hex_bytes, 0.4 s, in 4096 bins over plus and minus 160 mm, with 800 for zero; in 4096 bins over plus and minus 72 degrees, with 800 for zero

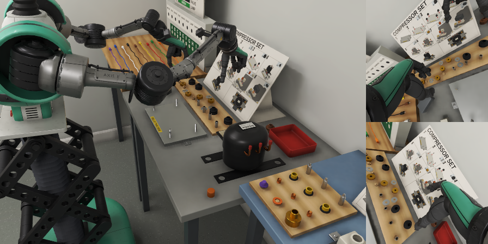R 177 492 1086, 0 100 0, 56 0 83, 96, tips 15 -12 123, 23 106 124, 6 106 125, -10 40 66, -21 39 60. L -26 505 1208, -1 100 0, -88 -1 -48, 35, tips 15 -20 124, 24 -69 126, 6 -71 125, -10 -40 66, -22 -39 60. Base. Camera 1485, 0 55 84, 100 1 0

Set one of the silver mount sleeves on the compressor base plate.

7FD7FD7FE800800800000800800800800800800800800800800800800800800800ACE662B358087FE7F2C318007C87FA80182C7FB8008267FA800800800800800800800800800
